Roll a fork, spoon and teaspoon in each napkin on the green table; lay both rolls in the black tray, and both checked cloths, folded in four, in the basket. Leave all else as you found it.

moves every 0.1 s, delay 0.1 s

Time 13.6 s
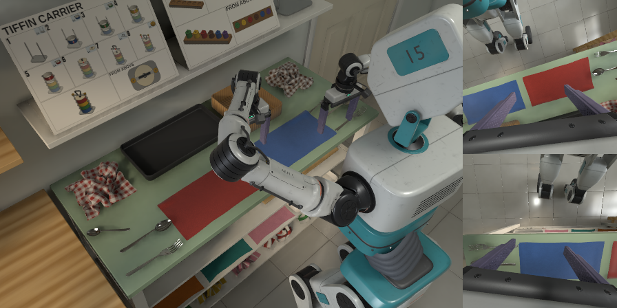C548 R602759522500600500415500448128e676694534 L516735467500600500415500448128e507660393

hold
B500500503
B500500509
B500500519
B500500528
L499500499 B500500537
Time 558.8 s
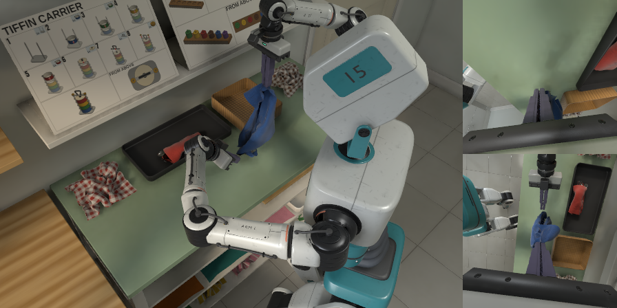C548 R534706514500600499435501576002e600665539 L510774493547574548432496574003e487717386

L495505495
L496504497
L498503498
hold
hold
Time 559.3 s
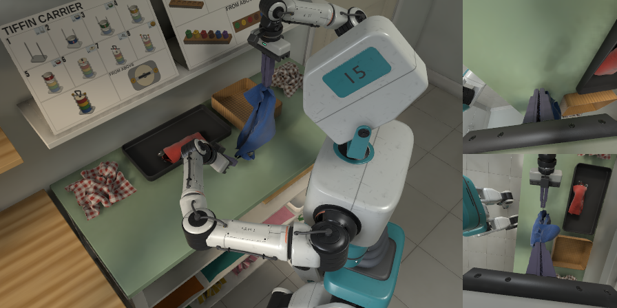C548 R534706514500600499435501576002e600665539 L508776491547574548432496574003e486718385

L499500500
hold
hold
hold
hold
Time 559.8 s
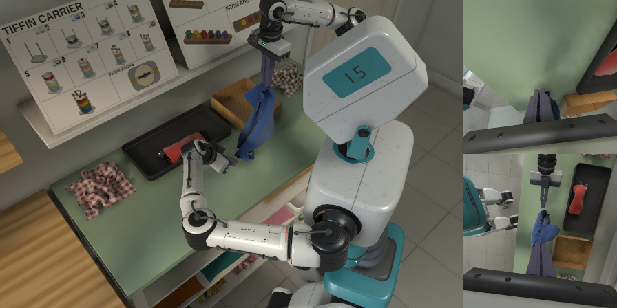C548 R534706514500600499435501576002e600665539 L508776491547574548432496574003e486718385

hold
hold
hold
hold
hold
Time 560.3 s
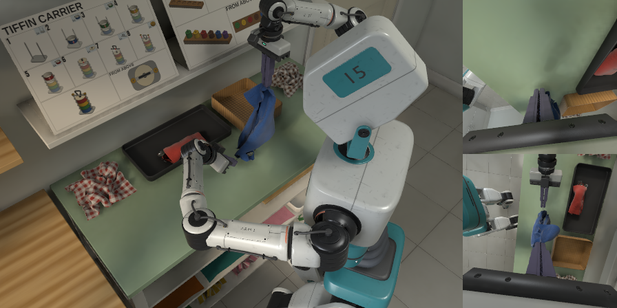C548 R534706514500600499435501576002e600665539 L508776491547574548432496574003e486718385

hold
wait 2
R502500501
R503502502
R505505505
R508507507 L499501499
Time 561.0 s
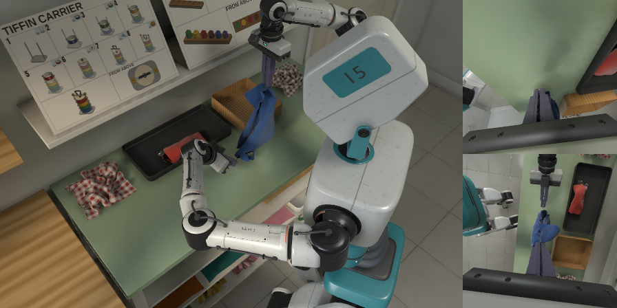C548 R535706515500600499435501576002e600666540 L508776491547574548432496574003e486718385

R510509508
R512510509 L499500499
R512510511e514507506 L498500498
R512510511e514507505
R512511510e513508505 L498500499
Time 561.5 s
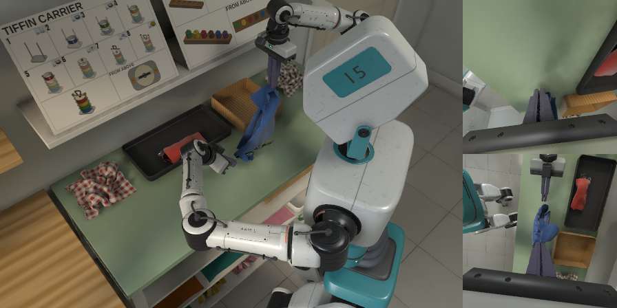C548 R540711520500600499435501576002e607670543 L507776490547574548432496574003e486718384

R512511510 L498500499
R512511510 L498500498
R512511510 L498500498
R512511510500500499500 L498500498
R512512510
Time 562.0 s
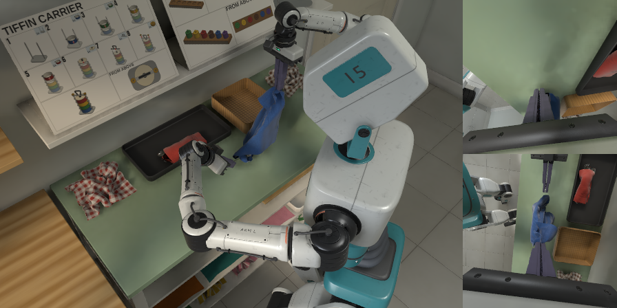C548 R547718525500600499435501576002e614676546 L506776489547574548432496574003e486718383

R511513509 L499500499
R510514509 L498500498
R510514509 L498501498
R510514508 L498501498
R510514508 L498500499
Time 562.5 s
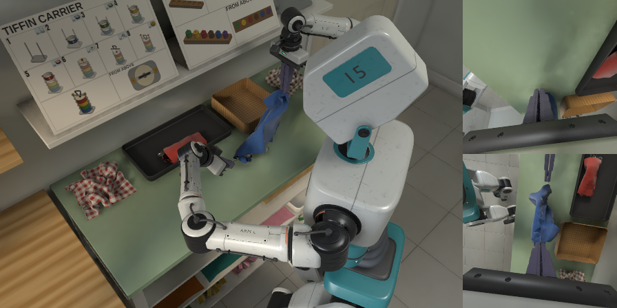C548 R553725530501600499435501576002e621683548 L506777488547574548432496574003e486719383

R510514508 L498500499
R510514509 L498500499
R510514509 L498500498
R509512508
R507510506
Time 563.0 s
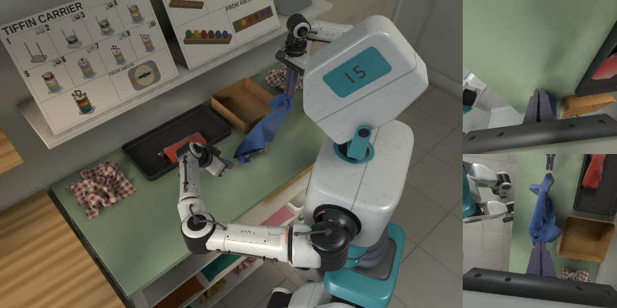C548 R558733535501600499435501576002e628690549 L505777488547574548432496574003e486719382

R505507504
R503504503 L499500500
R502502501
hold
hold
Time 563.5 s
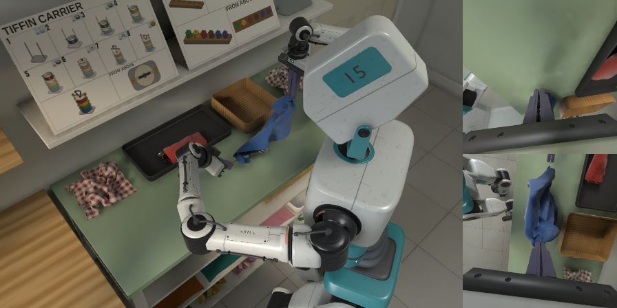C548 R561736537501600499435501576002e631693549 L504777488547574547432496574003e486719382

hold
hold
hold
hold
hold
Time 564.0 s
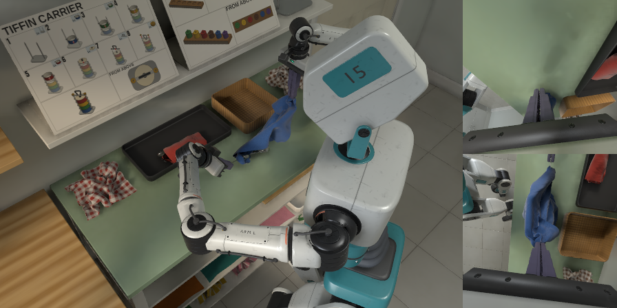C548 R561736537501600499435501576002e631693549 L504777488547574547432496574003e486719382

hold
L499500499
L498500498
L496500496
L495500495
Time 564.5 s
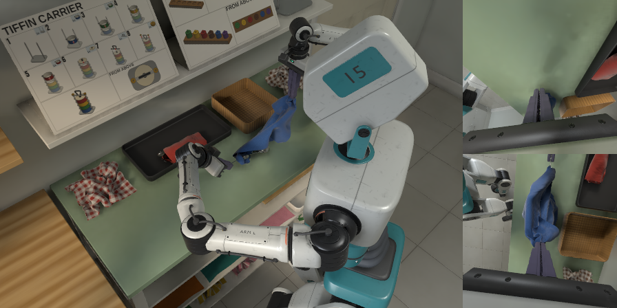C548 R561736537501600499435501576002e631693549 L504777487547574547432496574003e486719382

L494500495
L494500495
L494500494
L494500494
L493500494
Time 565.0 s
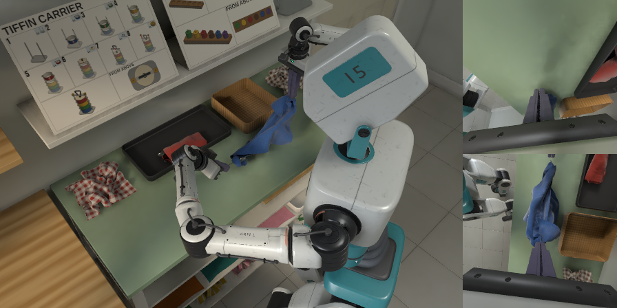C548 R561736537501600499435501576002e631693549 L501777484547574548432496574003e485719379

L493500495
L494500495
L494500495
L495501496
L496501497
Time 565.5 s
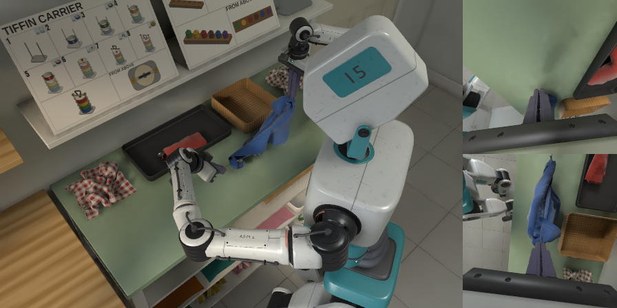C548 R561737537501600499435501576002e631693549 L498776482547574548432496574003e485720377

hold
hold
hold
hold
hold
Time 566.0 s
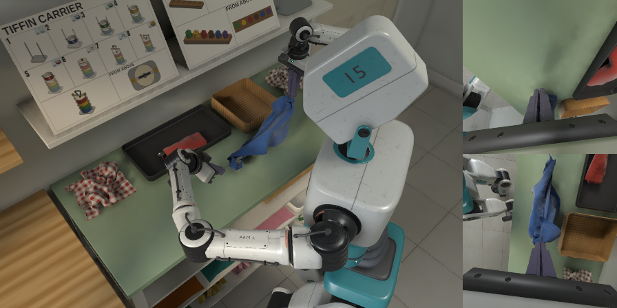C548 R561737537501600499435501576002e631693549 L497777481547574548432496574003e485720377

hold
hold
hold
hold
hold
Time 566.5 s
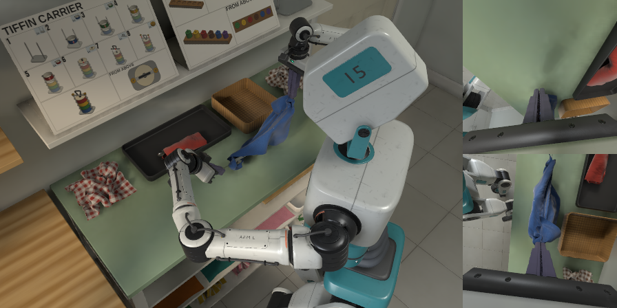C548 R561737537501600499435501576002e631693549 L497777481547574548432496574003e485720377

hold
hold
hold
hold
hold
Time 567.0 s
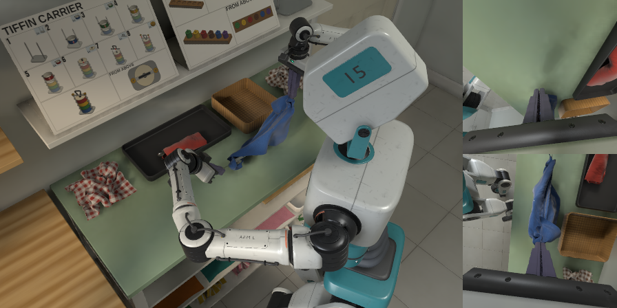C548 R561737537501600499435501576002e631693549 L497777481547574548432496574003e485720377

hold
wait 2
R501501501 L500500500
R501503502 L501500501
R502506502 L503501502
R504508503 L504501503e500497502
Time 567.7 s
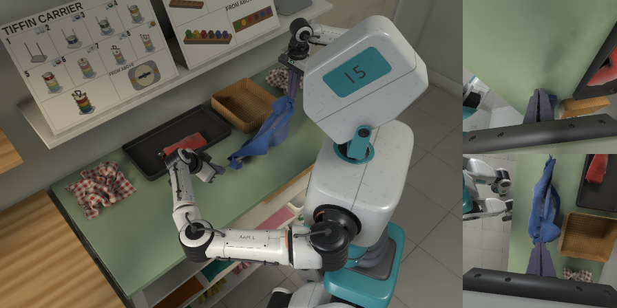C548 R561738537501600499435501576002e631694549 L497777482547574548432496574003e485720377

R505510504 L505501504e500497503
R504512504 L506500505e500498504
R504513504 L506501506
R505514504 L506500506
R505514503 L507500505
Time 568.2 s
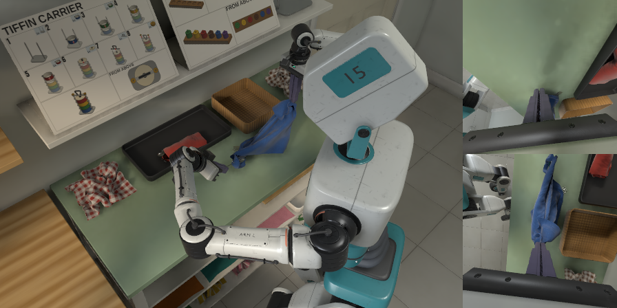C548 R563744539501600499435501576002e634697549 L500777484547574547432496574003e485719379

R505513503 L507501505
R504513503 L506501505
R504514504 L506501505
R504514503 L506501505
R504514503 L505501504
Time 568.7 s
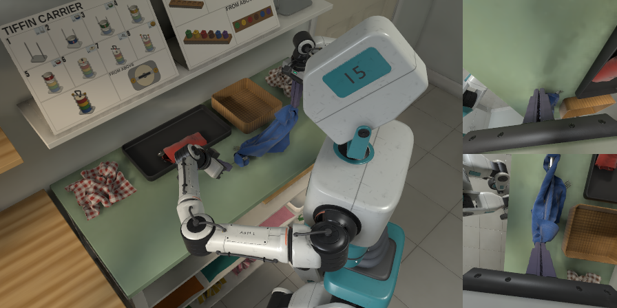C548 R566752541501600499435501576002e638702548 L504778487547574547432496574003e486719381

R503514503 L503500503
R503514503 L502500502
R504514503 L502501502
R504514503 L502501502
R504514503 L502501502
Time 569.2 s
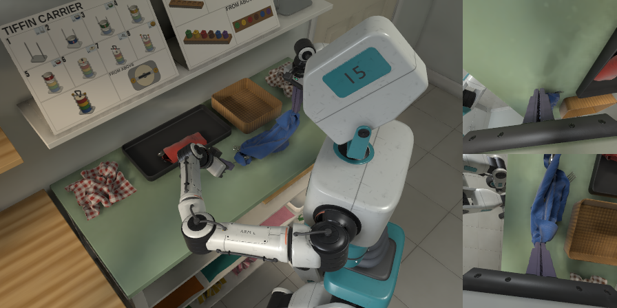C548 R568760543501600499435501576002e641705547 L506779488547574547432496574003e486720383

R504514503 L502501502
R504514503 L503501502
R503513503 L503501502
R503512503 L502501502
R503510502 L501500502
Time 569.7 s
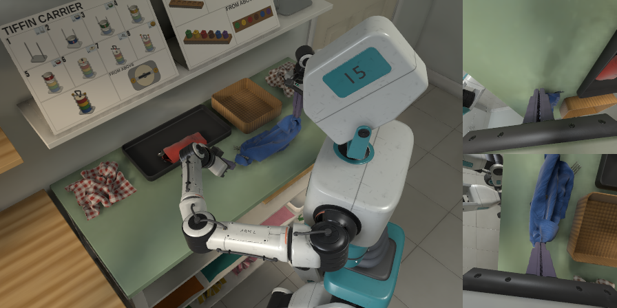C548 R570767544501600499435501576002e644707546 L507779489547574547432496574003e486720384

R502507502 L501500501
R501504501
hold
L500500500
R500500500
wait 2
R501502501
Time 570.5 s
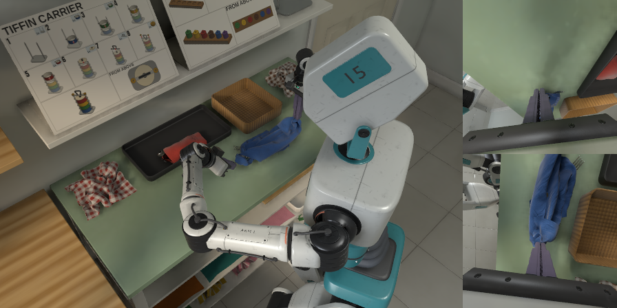C548 R571770545501600499435501576002e645708545 L507779490547574547432496574003e486720384

R502505501
R503509502
R504511504
R505513505
R505515504500500500510
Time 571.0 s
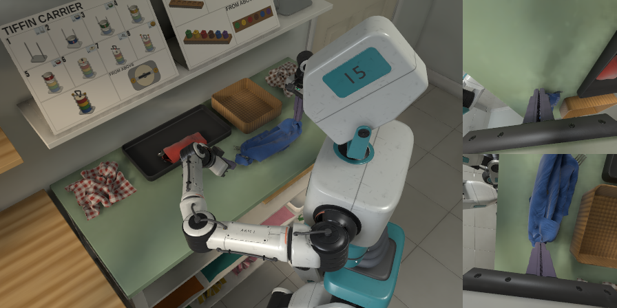C548 R572774546501600499435501576002e646709545 L507779490547574547432496574003e486720384

R505515504500500500506
R505513504500500500519
R504508503
R503503502501500500532
R500494500
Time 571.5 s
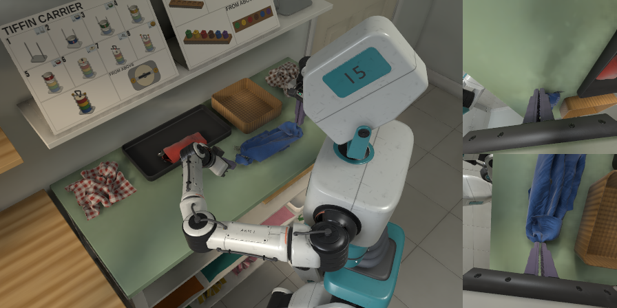C548 R575780548501600499435501576006e649711543 L507779490547574547432496574003e486720384

R498486499500500500526
R497480498
R495477496499500501500
R490479491498500502500
R485483486497500503500
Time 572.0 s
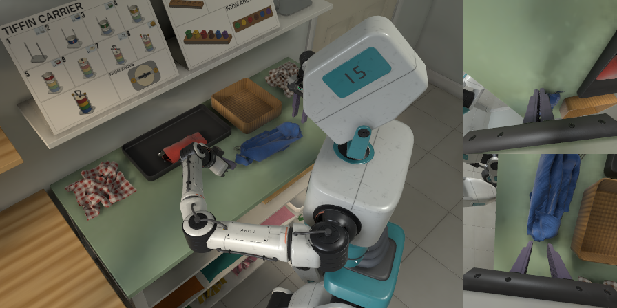C548 R573773547500600499435501576038e648710544 L507779490547574547432496574003e486720384

R478488480495500505500
R474492475494500507500
R472494473494500508500
R471494473493500508500
R471494474493500508500
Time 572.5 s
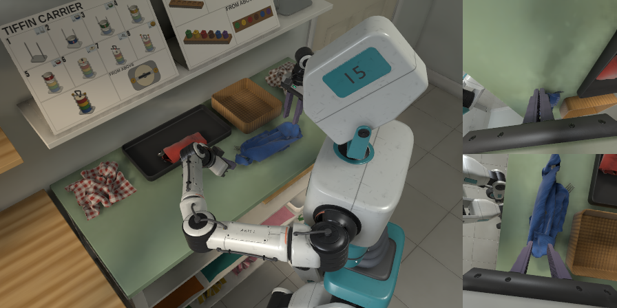C548 R561766536490599491435500576038e643707546 L507779490547574547432496574003e486720384

R472496475493500508500
R473498475493500508500
R474500477493500508500e490493502
R476501479494500507500e490493502
R478502481495500507500e491495502
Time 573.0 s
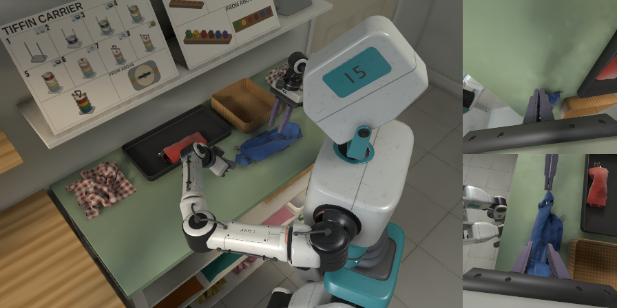C548 R546765522476595478435501576038e636703549 L507779490547574547432496574003e486720384

R484502486496500505500
R490500491497500503500
hold
R499500499
hold
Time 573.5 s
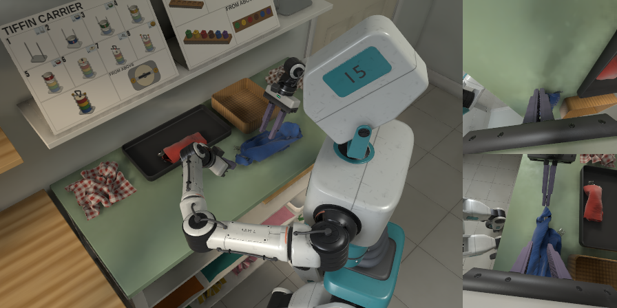C548 R538765515469591472435501576038e633701550 L507779490547574547432496574003e486720384

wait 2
L500499500
R501500501500500501500 L500497500499500501500
R501500501499500501500 L499494499498500502500
R502499501499500501500 L499493499497500504500
R502499501499500501500 L498491498496500505500
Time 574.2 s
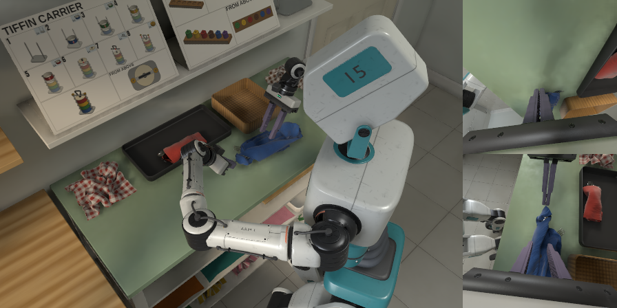C548 R539765516468590471435501576038e634702549 L507778490545576546432496574003e486719384

R502499501499500501500 L497490497495500505500
R503499501499500501500 L497489498495500505500
R503499501499500502500 L498489498495500505500e500479507
R504499501498500502500e510505497 L498489498495500506500e501479507
R504498502498500502500 L497488498495500506500
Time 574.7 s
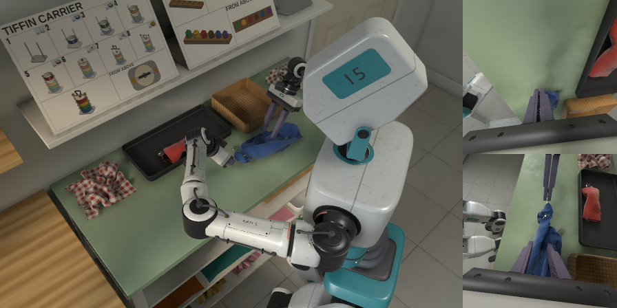C548 R540765516465589470435501576038e637705548 L506772488537585539433496574003e486709387

R504498502498500502500 L497487498495500505500
R505500501498500502500 L497490497495500505500
R504499502498500502500 L497488498496500506500
R504498502498500502500 L498488498496500506500
R504498502498500502500 L498488497495500505500
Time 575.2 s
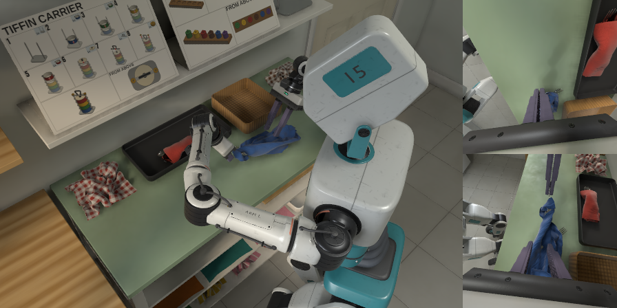C548 R542764517462586466435501576038e643707547 L504765487527591531433495574003e487701391

R504499502498500502500 L497488497495500505500
R504499501499500502500 L497488498495500506500
R503499501499500502500 L497488498495500506500
R503499501499500502500 L498488498495500505500
R503499502499500501500 L498489498495500505500
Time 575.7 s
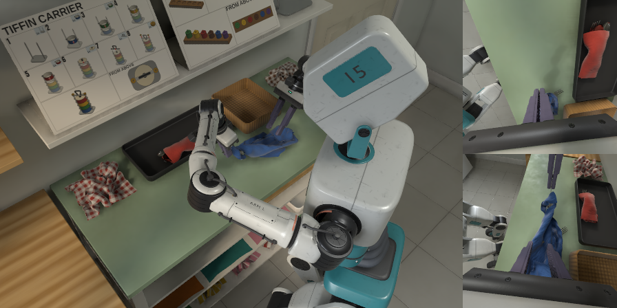C548 R544763518459583464435500576038e647709544 L503759486517596522434495575003e490693396

R502499501499500501500 L498490498496500505500
R501499501499500501500 L498491498497500504500e506487505
R501500500 L498494498498500502500
R501500500 L499496500499500501500
L499498500499500501500
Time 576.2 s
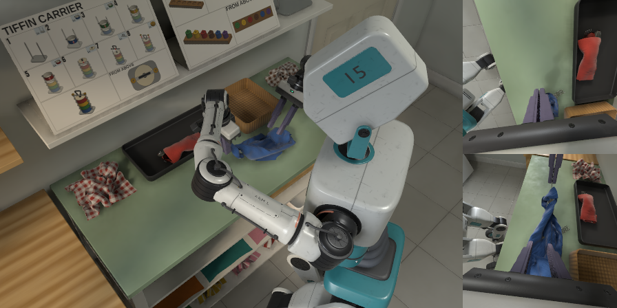C548 R545763519457582463435501576038e649711543 L502755485511598516434495575003e493687399

hold
hold
L500500500
hold
hold
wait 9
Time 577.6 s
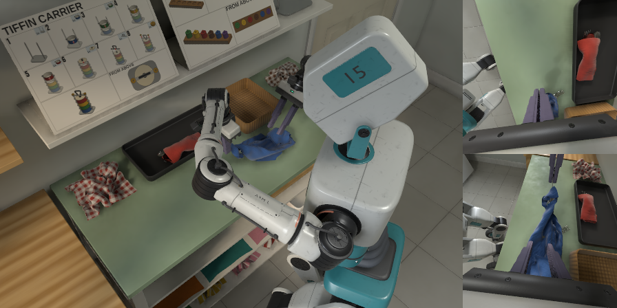C548 R546763518457582463435501576038e649711543 L502754485510598515434495575003e494686400

hold
hold
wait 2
R500499500499500501500 L500498500501500499500
R500497500498500502500 L500496500502500498500
R501495500497500503500 L500494500504500495500
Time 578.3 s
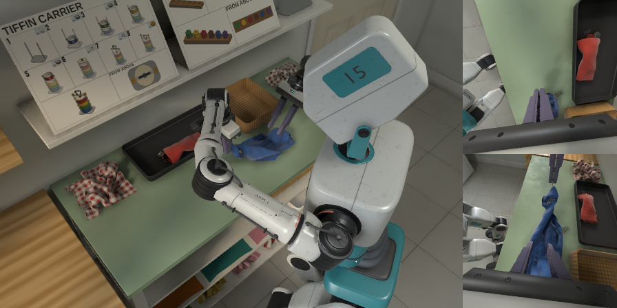C548 R546763518457582462435501576038e650711543 L501754485510598516434495575003e494686399

R501493500497500504500 L500492499506500493500
R501491500496500505500 L499489499507500492500
R501489499495500505500 L499486499508500491500
R502488500495501506500 L499486500509500490500
R502488500495500506500 L499486499509500490500
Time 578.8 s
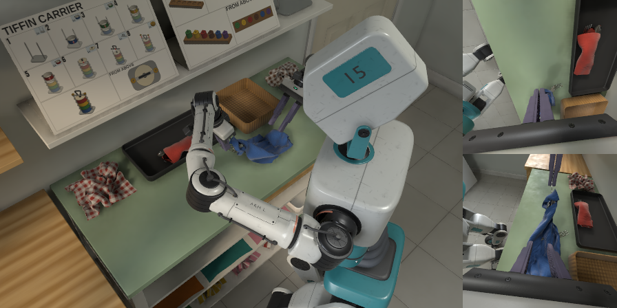C548 R546758518451575457435501576038e654714540 L501749485522594526434495575003e490689392

R502488500495500506500e508510493 L499486499508500490500
R502489500495500506500e507510493 L499486499508500490500
R502489499495500506500e507509493 L499486499509500489500
R502489499495500506500 L499486499510500489500
R502488500495500506500 L498487499511500488500
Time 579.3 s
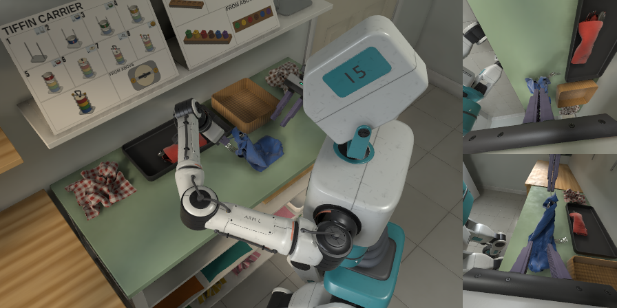C548 R547752518442565450435500576038e659718536 L501741484540582541433496574003e486696383

R502488500495500505500 L498487498512500487500e495517484
R502489500495500505500 L498487498512500486500
R502489500495500506500 L498487498512500486500
R502490500495500505500 L498488498510500488500
R501492500496500504500 L497490498509500490500
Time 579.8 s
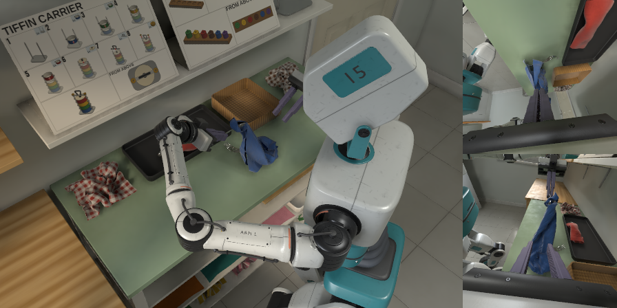C548 R548746518436553445435500576038e662722533 L499734483557560556432497573003e484706375

R501494500497500503500 L498493499506500493500
R501496500498500502500 L499495499504500495500
hold
L500500500501500499500
L500500500
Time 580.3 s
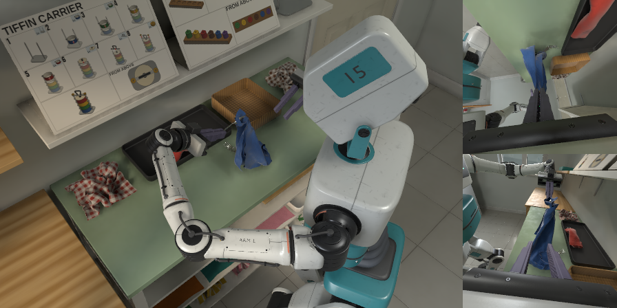C548 R549743518433547442435501576038e664724531 L499730483563547561431498573003e484712372

hold
hold
hold
hold
hold
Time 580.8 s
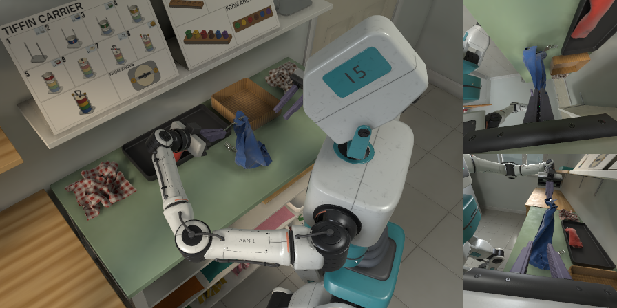C548 R549743518433547442435501576038e664724531 L499731483563547562431497573003e484712372

hold
hold
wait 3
R497499499498500499500
R494497498496500498500
R491495497493501497500
